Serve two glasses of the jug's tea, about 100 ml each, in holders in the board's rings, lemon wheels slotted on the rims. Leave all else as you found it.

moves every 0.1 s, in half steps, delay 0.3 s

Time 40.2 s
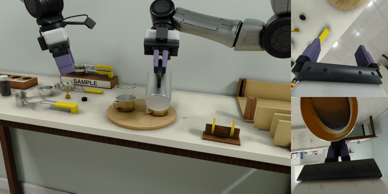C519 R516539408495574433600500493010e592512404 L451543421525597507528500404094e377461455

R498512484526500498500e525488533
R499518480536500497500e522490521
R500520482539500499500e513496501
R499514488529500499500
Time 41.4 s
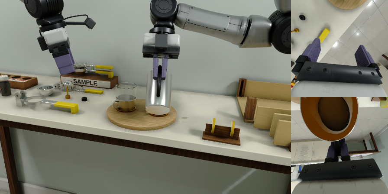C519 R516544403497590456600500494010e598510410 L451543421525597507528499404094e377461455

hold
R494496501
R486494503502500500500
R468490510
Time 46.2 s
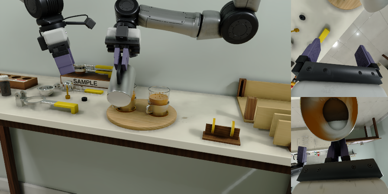C519 R490540414496577436600500494010e573507434 L451543421525597507528499404094e377461455

hold
R508490506504500499500 L510500498500498502460
R520478514508502498500 L525500494499492502460
R544458528514502499500 L555500490497484503460
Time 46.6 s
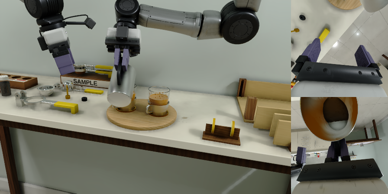C519 R490540414495578438600501494010e573507434 L451543421525597507528500404094e377461455

R566442541520502497500 L581500486497478503460
R583442551526502496500e574460556 L600500481495472505460
R588456554530504495500e584446564 L606500480493470506460
R591476558530504497500e588448546 L611500481493468506462
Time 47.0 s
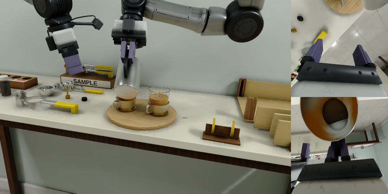C519 R496534418495583444600500493010e577506436 L459543419523597507536499407078e381468455

R590492556528502497500 L610502477493468506500
R590500556530502495500 L609502475493468506500e610588462
R589502558530504495500 L608504477495470505500e613574459
R589502558530504497500 L609514481495470505500e610562454
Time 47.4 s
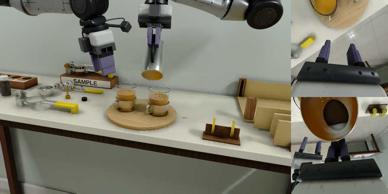C519 R514526430497593463599500490010e594496447 L482544415517598508556497417042e400490452

R590504556530502497500 L608524477493468506500e607552449
R588512554530502495500 L606532478493468506500e602540448
R584526555528504495500 L602536481495470505500e598532447
R582544554528504497500e567476448 L598538480495472505500e595522450
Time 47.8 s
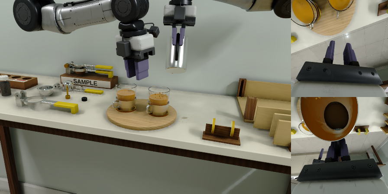C519 R534526442499599484599499487010e613487447 L505546410511599506573496432026e423507443

R581560552528504497500 L598536480495472505500e593516452
R581566550528504495500 L598534480495472503500e593508452
R579568550528502495500 L596534480495474503500e591502452
R579568550528502497500 L592534481495474503500e590496457
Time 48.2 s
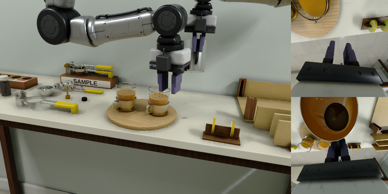C519 R552534453501600505599500485010e630479440 L527554406505600504587498450026e445514432

R576570549526504498500 L586532481495476503500e585490462
R564574540522504497500 L567524487497480503500
R545574530516502498500 L541514492499488502500
R520568516 L516508496
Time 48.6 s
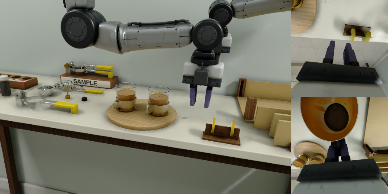C519 R569548464504597524599500483010e639476430 L547561401501600501595499469026e465515422

R505554505504500499500 L504502499
R498532500 L500500502500500498500
R498514500
L500500500
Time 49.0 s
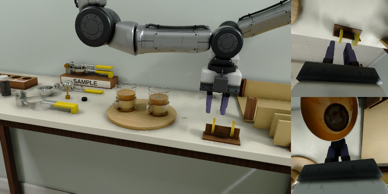C519 R577563469506594533598500482010e639478425 L555564400499600500597501476026e475513417

hold
hold
R500500500 L500502502
R500502500 L501508504
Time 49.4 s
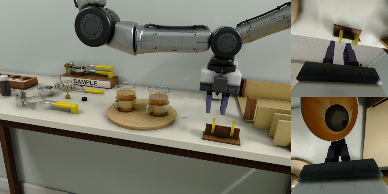C519 R577566470506594533598500482010e637480424 L555564400500600500597500476026e475513417

R500506500 L501520506
R500508500 L501530506
R500506500 L501534506
R500504500502502500530 L501532504500500500480
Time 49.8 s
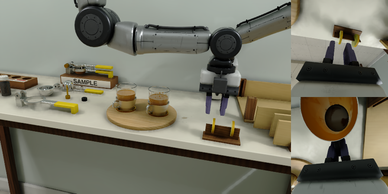C519 R577567469506594533598500482010e637481424 L555565400500600500597500476026e475513418

L500522500
R502500500500500500500 L500514500
L500506500
hold
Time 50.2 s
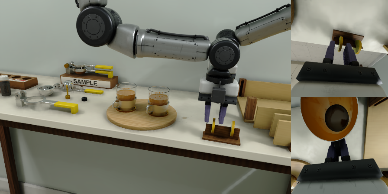C519 R577568469506594534598500481010e636481424 L555572401500600500597500476026e476513418

R500500500
hold
hold
hold
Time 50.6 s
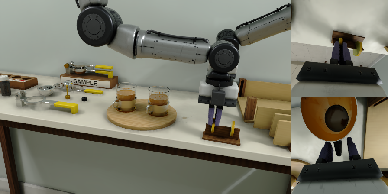C519 R577568469506594533598500481040e637481424 L555573401500600500597500476006e476513418

R500490500 L500490500
R500476500500500500486e510488506 L500476500
R500450500e520476505 L500448500e495502505
R500428498e525468502 L497424503e491502506
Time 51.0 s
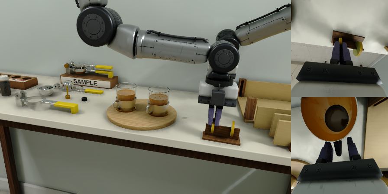C519 R577568469506594533598500481040e637481424 L555573401500600500597500476006e476513418

R499430488e526470496 L478410512e476504510
R497448472496500501500 L455412519502500501500e458508515
R489472439490502502500 L426432533e434510523
R485492409488502503500 L407458542504500501500e413508530
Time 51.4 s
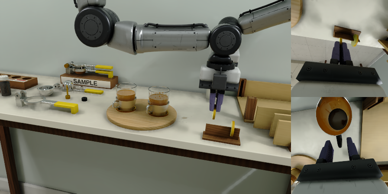C519 R577558469506594534598500481038e640477425 L555563401500600500597499476006e475513418

R483502391486502503500 L397482549e400504535
R482502387484502504500 L395496549504500499500e396498536
R484504387484502502500 L395504551504500499500e392492537
R484510386484502502500 L396506547504500501500e392484537
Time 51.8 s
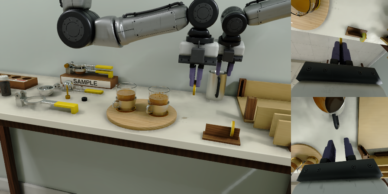C519 R575551454505596527598501480026e644474420 L538548409501600501597500476005e462515423

R484520386484502504500 L398506546504500501500e393476535
R484530388484502504500 L400508546504500499500e393468533
R483536389484502504500 L402508545504500499500e395460533
R483538391484502504500 L404508545e401454531
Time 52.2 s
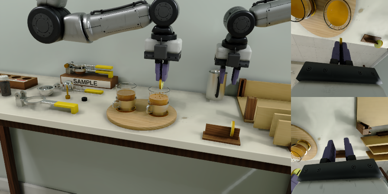C519 R571553430503599516598500479026e645477411 L516548419501600504597500476005e439513431

R485534399486502501500 L420506536502500500500e418456525
R488530410488502501500 L441506529e438464517
R491520440492502502500 L467504517502500500500e467478508
R497510472 L487502505e488492503
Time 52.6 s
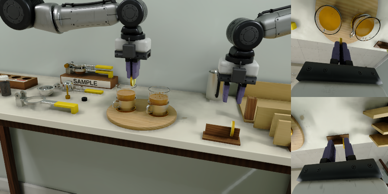C519 R568560407501600505597501477026e643481401 L496550428502600506597500476005e416505438

R500502492498500500500
hold
R500500500
hold
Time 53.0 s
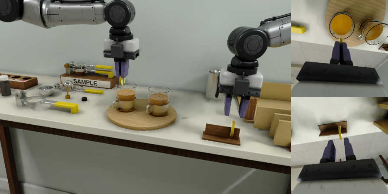C519 R566564396500600501597500476026e641484396 L489550431502600507597500476005e408500440

hold
hold
R501504504 L500502500
R503510505 L502506500
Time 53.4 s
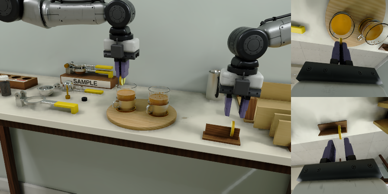C519 R566564396500600500597500477026e641484396 L489550431502600507597500476005e408500440

R504520509 L502514500
R505528511 L500522500
R502532508 L499526502
R499532504500500500481 L500526502
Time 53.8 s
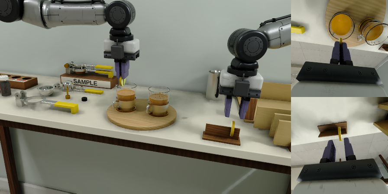C519 R567565396500600500597500476026e641484396 L490551431502600507597500476005e408500440

R500524500 L500524502
R500514500 L500524502
R500506500 L500518502
L500510500500500500519
